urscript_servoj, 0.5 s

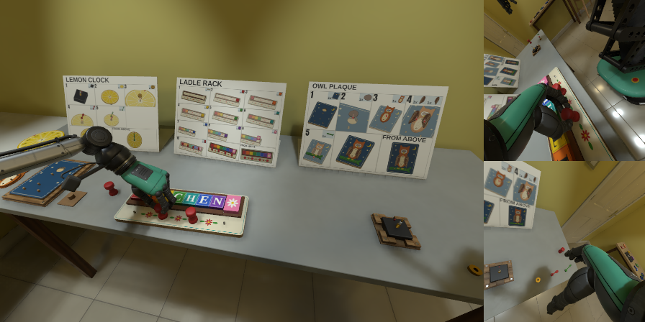R joints 115 90 -85 126 -114 100 -106, 421 -411 271, -1 0 -100, 69 -72 -1, 96, tips 15 -12 123, 21 106 124, 4 106 125, -13 107 122, -28 104 102. L joints 80 78 -85 97 120 -68 -84, 438 320 59, 5 2 -100, 3 100 2, 18, tips 14 -29 124, 24 -63 124, 6 -62 124, -10 -43 56, -22 -42 51. Torso joints 233. Base. Head 11 32. Camera 148 18 495, 76 17 -63, 20 -98 -3
servoj([2.0083, 1.5773, -1.4918, 2.1974, -1.9912, 1.7526, -1.8455]) # right
rq_move(0) # right
set_thumb([0.015, -0.012, 0.123]) # right
set_index([0.021, 0.106, 0.124]) # right
set_middle([0.004, 0.106, 0.125]) # right
set_ring([-0.013, 0.107, 0.122]) # right
set_little([-0.028, 0.104, 0.102]) # right
servoj([1.3944, 1.3582, -1.4767, 1.6988, 2.1029, -1.1895, -1.4606]) # left
rq_move(206) # left
set_thumb([0.014, -0.029, 0.124]) # left
set_index([0.024, -0.063, 0.124]) # left
set_middle([0.006, -0.062, 0.124]) # left
set_ring([-0.010, -0.043, 0.056]) # left
set_little([-0.022, -0.042, 0.051]) # left
set_torso([0.233])
set_base([0.000, 0.000, 0.0000])
set_head([0.1992, 0.5507])

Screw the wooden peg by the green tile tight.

servoj([2.0085, 1.5777, -1.4916, 2.1984, -1.9908, 1.7535, -1.8450]) # right
servoj([1.3593, 1.3329, -1.4345, 1.6732, 2.0981, -1.2364, -1.4901]) # left
rq_move(198) # left
set_thumb([0.014, -0.028, 0.124]) # left
set_index([0.024, -0.066, 0.124]) # left
set_middle([0.006, -0.065, 0.123]) # left
set_ring([-0.011, -0.043, 0.055]) # left
set_little([-0.021, -0.041, 0.051]) # left
set_base([0.000, 0.000, -0.0003])
set_head([0.2008, 0.5491])
